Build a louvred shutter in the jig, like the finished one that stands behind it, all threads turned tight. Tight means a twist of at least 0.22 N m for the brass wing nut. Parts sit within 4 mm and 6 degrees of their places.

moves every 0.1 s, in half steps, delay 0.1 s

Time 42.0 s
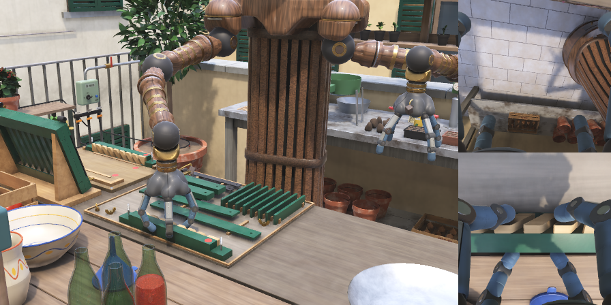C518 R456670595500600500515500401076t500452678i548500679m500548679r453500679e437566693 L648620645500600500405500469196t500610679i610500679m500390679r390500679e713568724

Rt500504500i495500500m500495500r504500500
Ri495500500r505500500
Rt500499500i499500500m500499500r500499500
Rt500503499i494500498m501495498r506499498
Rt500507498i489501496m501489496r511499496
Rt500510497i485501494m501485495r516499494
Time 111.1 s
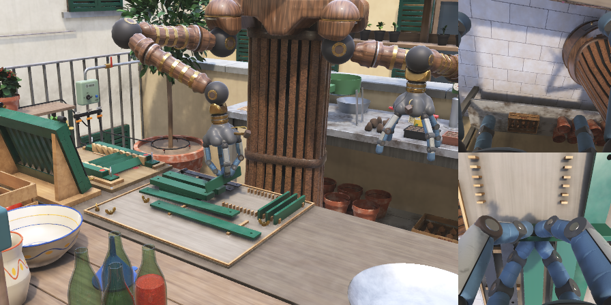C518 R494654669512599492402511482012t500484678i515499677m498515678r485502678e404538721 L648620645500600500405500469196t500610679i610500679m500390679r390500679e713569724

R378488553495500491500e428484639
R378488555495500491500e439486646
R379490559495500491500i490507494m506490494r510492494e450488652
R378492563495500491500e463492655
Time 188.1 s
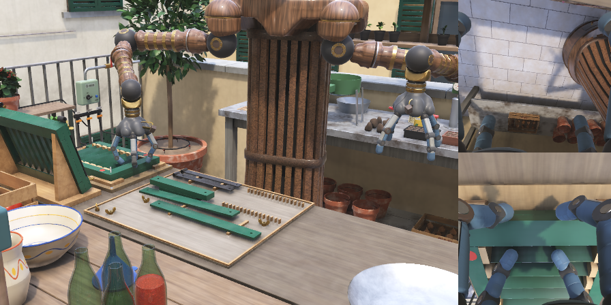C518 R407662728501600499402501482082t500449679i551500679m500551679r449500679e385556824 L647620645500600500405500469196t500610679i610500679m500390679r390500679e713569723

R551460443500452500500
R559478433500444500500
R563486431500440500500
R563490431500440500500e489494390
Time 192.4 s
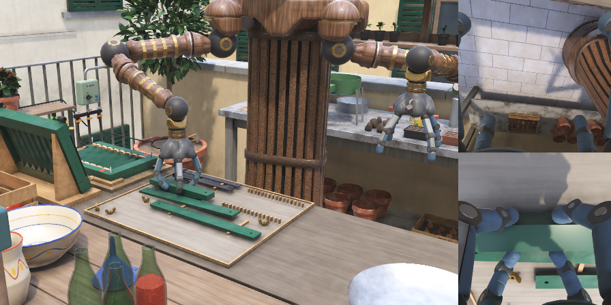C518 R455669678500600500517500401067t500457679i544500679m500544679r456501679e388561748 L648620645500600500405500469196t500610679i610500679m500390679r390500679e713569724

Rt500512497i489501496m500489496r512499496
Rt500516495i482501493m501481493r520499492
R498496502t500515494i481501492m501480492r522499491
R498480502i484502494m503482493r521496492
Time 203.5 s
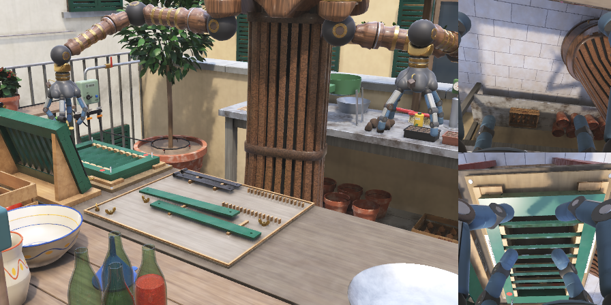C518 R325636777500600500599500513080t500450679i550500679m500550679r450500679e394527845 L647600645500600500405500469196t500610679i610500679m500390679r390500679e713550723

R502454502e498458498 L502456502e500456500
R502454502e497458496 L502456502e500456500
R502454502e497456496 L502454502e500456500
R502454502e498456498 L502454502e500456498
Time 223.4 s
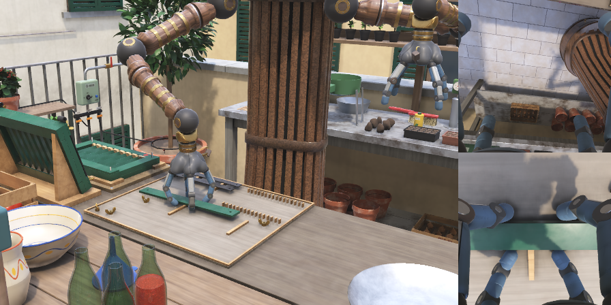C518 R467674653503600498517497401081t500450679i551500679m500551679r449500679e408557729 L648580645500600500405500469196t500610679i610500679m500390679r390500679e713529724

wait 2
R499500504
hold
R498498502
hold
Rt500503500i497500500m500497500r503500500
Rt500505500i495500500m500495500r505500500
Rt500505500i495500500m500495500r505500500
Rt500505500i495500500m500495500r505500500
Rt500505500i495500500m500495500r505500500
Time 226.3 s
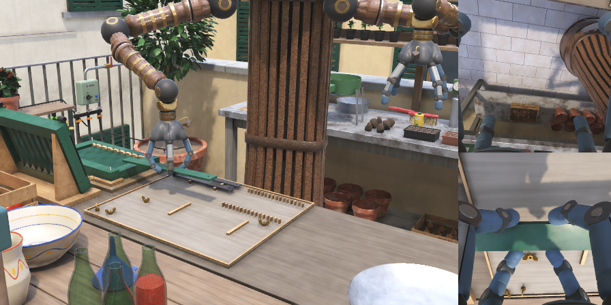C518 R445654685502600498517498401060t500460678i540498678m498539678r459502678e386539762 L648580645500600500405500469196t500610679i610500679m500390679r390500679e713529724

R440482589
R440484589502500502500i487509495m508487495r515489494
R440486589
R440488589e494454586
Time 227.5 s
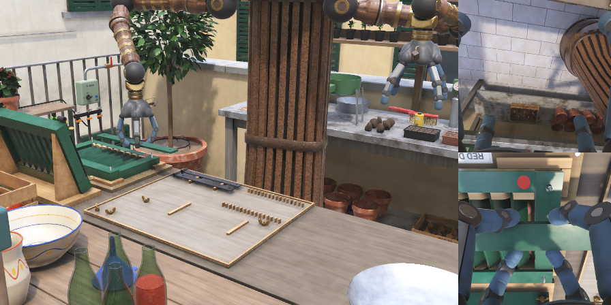C518 R406649744500600500517500401060t500460678i540498678m498540678r459502678e385513822 L648580645500600500405500469196t500610679i610500679m500390679r390500679e713529723

R442504591
R442506589502500502500e523470551
R447512582e520478540
R453522571e517494534
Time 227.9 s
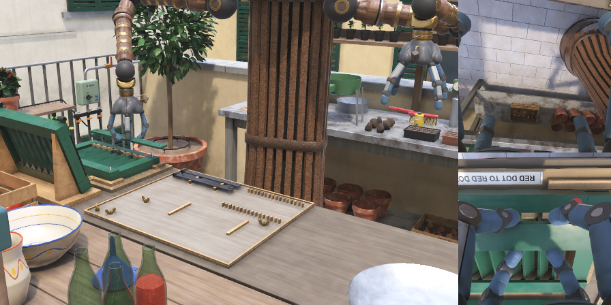C518 R394650762500600500516500401060t500460678i540499678m498540678r459502678e390506837 L648580645500600500405500469196t500610679i610500679m500390679r390500679e713529723

R470528547e509508519
R487530522e501520504
R497518506500500502500e498514498
R500504502
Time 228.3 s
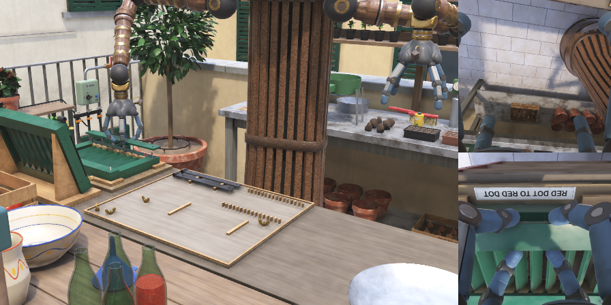C518 R386656775500600501516501401060t500460678i540499678m498540678r459502678e393507842 L647580645500600500405500469196t500610679i610500679m500390679r390500679e713529723

hold
hold
hold
hold
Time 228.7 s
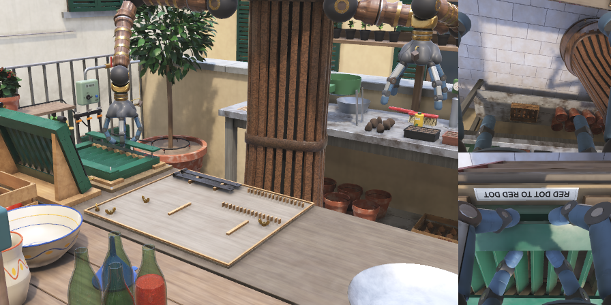C518 R385657775499600501516501401060t500460678i540499678m498540678r459502678e393507842 L647580645500600500405500469196t500610679i610500679m500390679r390500679e713529723

hold
R502498500
hold
hold
hold
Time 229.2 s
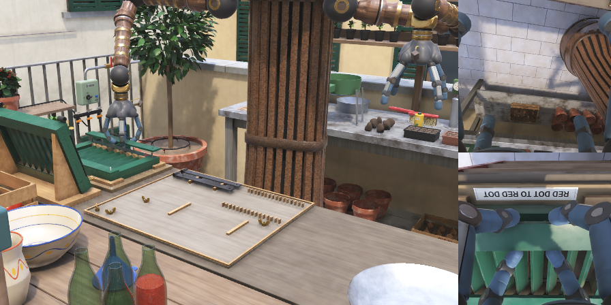C518 R386657775499600501516501401060t500460678i540499678m498540678r459502678e392507841 L647580645500600500405500469196t500610679i610500679m500390679r390500679e713529723

R499504504
R495508505500502502500
R498508502
R504506497
R505506495
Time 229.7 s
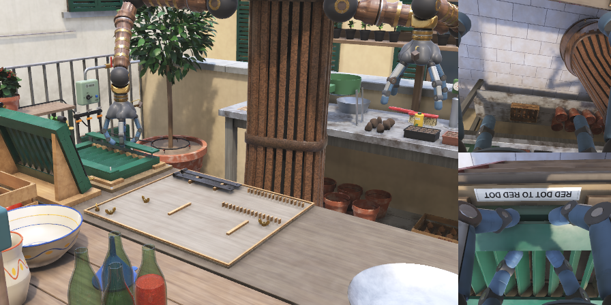C518 R385658775499600501515501401060t500460678i540499678m498540678r459502678e392509842 L647580645500600500405500469196t500610679i610500679m500390679r390500679e713529723

R503504495500502502500
R502504500500500500500
R498504502
R496504503
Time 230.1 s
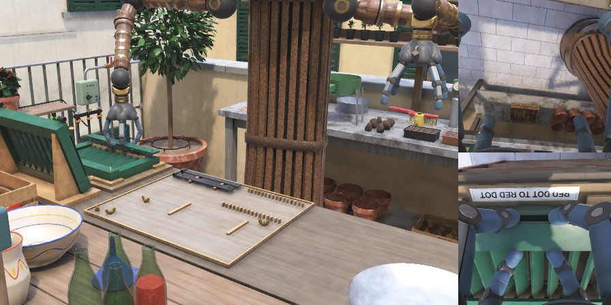C518 R386660774498600501515501401060t500459678i540498678m498540678r459502678e392510841 L647580645500600500405500469196t500610679i610500679m500390679r390500679e713529723

R496506503500498500500t499511496m512486495
R497508505
R499510504500500500500
hold
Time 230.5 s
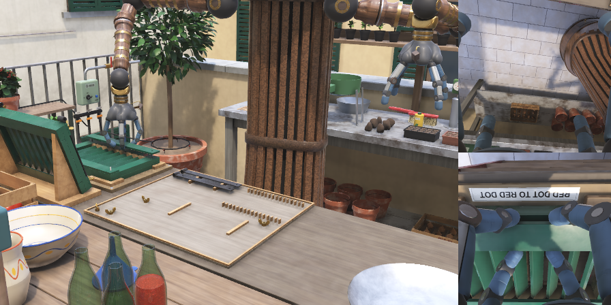C518 R385660774499600501516501401061t500460678i540499678m498540678r460502678e392510841 L648580645500600500405500469196t500610679i610500679m500390679r390500679e713529723

hold
R499506504
R499502504502498500500
hold
R499504504
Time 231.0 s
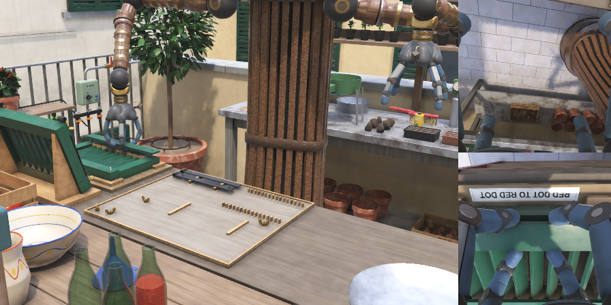C518 R385660774500600501516501401061t500460678i540499678m498540678r460502678e392510841 L648580645500600500405500469196t500610679i610500679m500390679r390500679e713529723

R501506504
hold
R499508504
hold
R498508502502500500500
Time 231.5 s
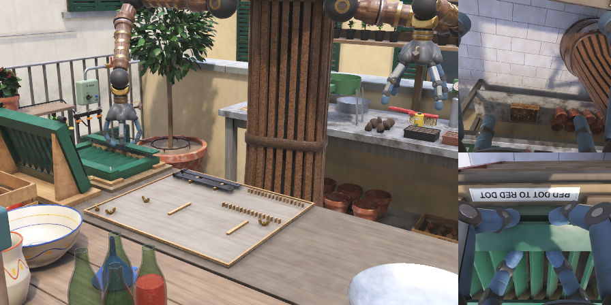C518 R385660774500600501516501401061t500460678i540499678m498540678r460502677e392510840 L648580645500600500405500469196t500610679i610500679m500390679r390500679e713529723

R498510502
R498510502500500500500
R499510504
hold
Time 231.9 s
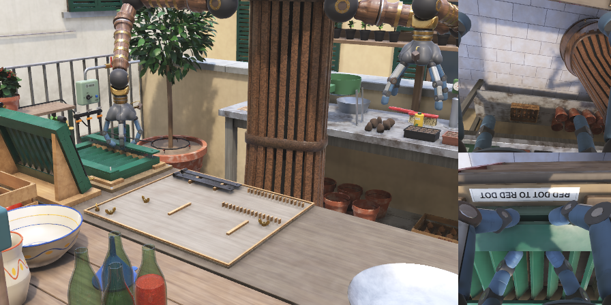C518 R385660774500600502515502401060t500460678i540499678m498540678r460502677e392510840 L648580645500600500405500469196t500610679i610500679m500390679r390500679e713529723

hold
R499504504500498500500
R499498504
R499498504t499511496r514489495
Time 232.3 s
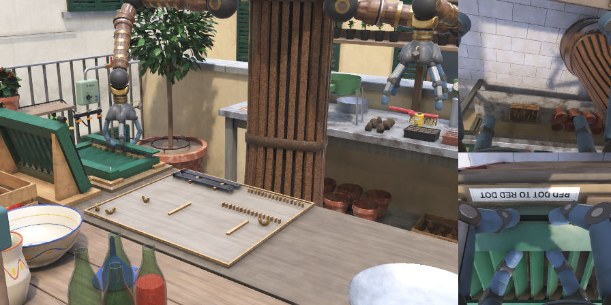C518 R385660774500600501516501401061t500460678i540499678m498540678r460502677e392510840 L648580645500600500405500469196t500610679i610500679m500390679r390500679e713529723

R501498506
R503498504500498502500
R500498500
R502500498
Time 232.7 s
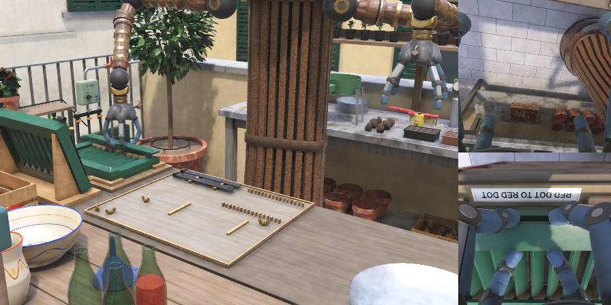C518 R385660774500600501517501401061t500460678i540499678m498540678r459502678e392510841 L647580645500600500405500469196t500610679i610500679m500390679r390500679e713529723

R504500497500500500500
R500500500
R498500500
R500500502500502500500
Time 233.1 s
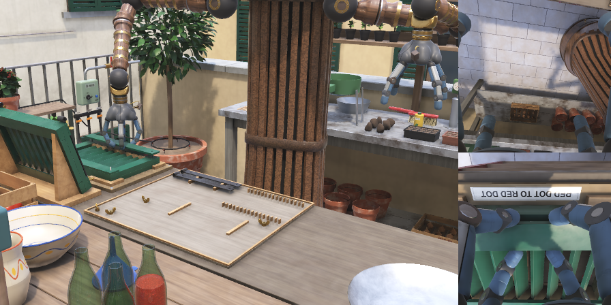C518 R385660774500600501517501401061t500460678i540499678m498540678r459502678e392510840 L647580645500600500405500469196t500610679i610500679m500390679r390500679e713529723

hold
R501500504
R499500506
R501500504500498500500
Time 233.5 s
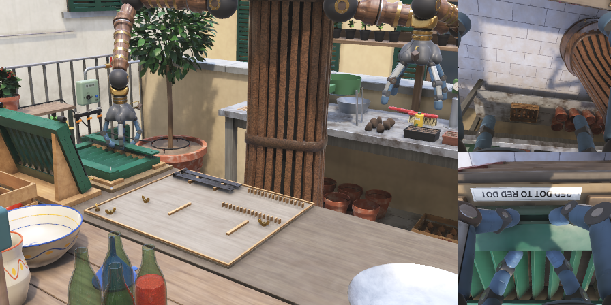C518 R385660774500600502516502401061t500460678i540499678m498540678r459502678e392510840 L648580645500600500405500469196t500610679i610500679m500390679r390500679e713529723

R504500499
R504504499
R502506502
hold
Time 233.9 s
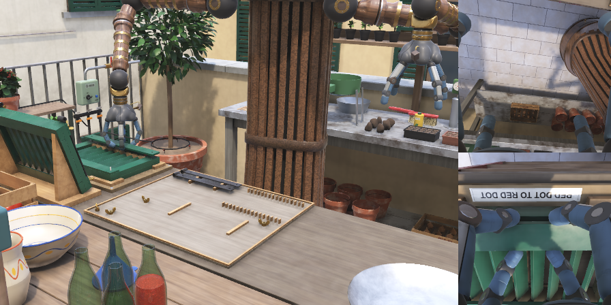C518 R385661774500600502517502401061t500460678i540499678m498540678r459502678e392511840 L647580645500600500405500469196t500610679i610500679m500390679r390500679e713529723

hold
hold
R500510502498500500500t499506498i493504498m504493498r507496498
R500518500t500501500i499500500m500499500r501500500
R500516502498500500500t500499500i501500500m500501500r499500500
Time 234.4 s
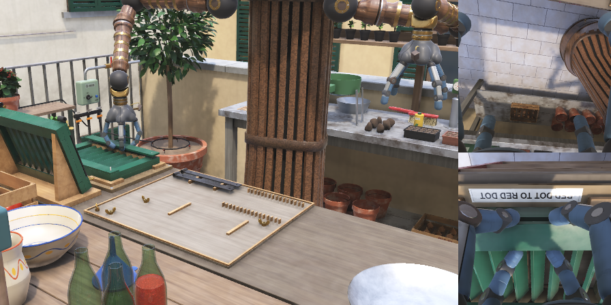C518 R385662774500600501516501401061t500460678i540499678m498540678r459502678e392512840 L648580645500600500405500469196t500610679i610500679m500390679r390500679e713529723

R500510502t500498500i502501500m501502500r499499500
Rt500498500i503501500m502502500r498499500
R502498500t500497500i503501500m501503500r497499500
Rt500493500i507501500m502508500r493498500
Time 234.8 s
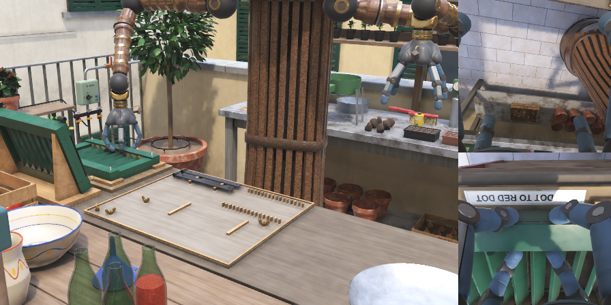C518 R385665774500600500516500401065t500457678i542498678m497542679r457503678e392515841 L647580645500600500405500469196t500610679i610500679m500390679r390500679e713529723

R500496502t500493500i507501500m502508500r493498500
R500494502t500495500r496498500
R502490502t500499500m502505500
R502476502m502504500
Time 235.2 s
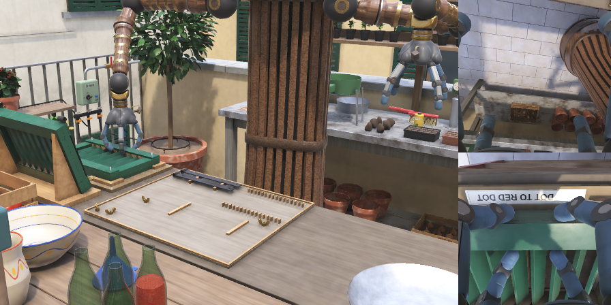C518 R385664774500600500516500401079t500450679i549499678m499548678r450501678e392514841 L647580645500600500405500469196t500610679i610500679m500390679r390500679e713529723

R500462502m501501500e500462498
R500456502m500499500
R502458500
R500474502
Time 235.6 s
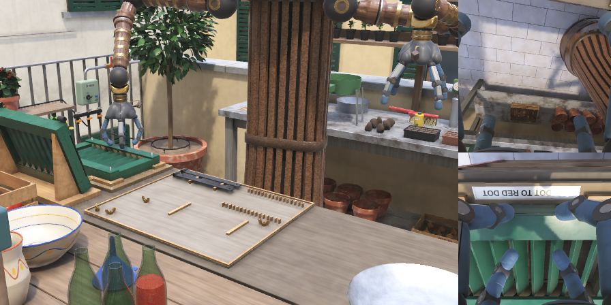C518 R385657774500600500516500401081t500450679i550499678m500551678r450500678e392507841 L647580645500600500405500469196t500610679i610500679m500390679r390500679e713529723

hold
R500498502
hold
R504500499t500502500i499501500m500499500r502500500
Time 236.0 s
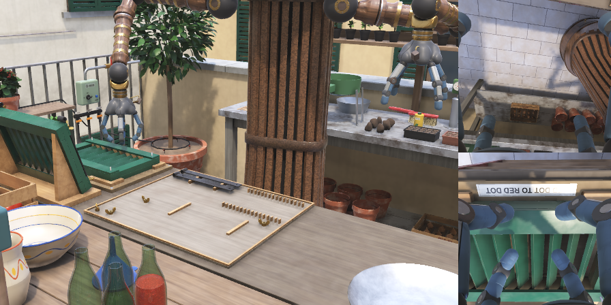C518 R385654774500600500516500401080t500450679i550499678m500550678r450500678e393504841 L648580645500600500405500469196t500610679i610500679m500390679r390500679e713529723

R513498492t500508500i493501500m500493500r508500500
R527494478t500511500i489501500m500489500r511500500
R551492459t500510500i489500500m500489500r511500500
R573492441t500504500i496500500m500496500r504500500
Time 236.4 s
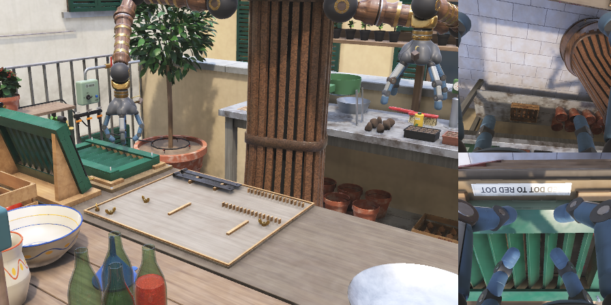C518 R386654773500600500516500401072t500455679i547500678m500547678r454500679e392505841 L647580645500600500405500469196t500610679i610500679m500390679r390500679e713529723

R582494434t500503500i496500500m500496500r504500500
R583494432t500502499i497500499m500497499r503500499e478534455
R583492430t500508497i488500496m500488496r512500496
R583494430t500499500i501500500m500501500r500499500
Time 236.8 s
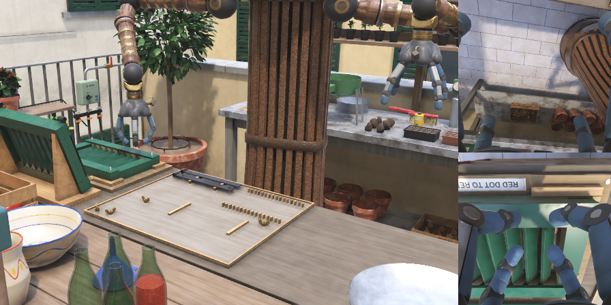C518 R404652757499600500516500401056t500463678i538500678m500538678r463500678e388512833 L648580645500600500405500469196t500610679i610500679m500390679r390500679e713528723

R583498432t500504499i494500498m500494498r507500498
R583500432t500497502i504500502m500504502r495500502
R583502432t500502500i497500500m500497500r503500500
R583504432t500497501i503500502m500503502r495500502e488558411
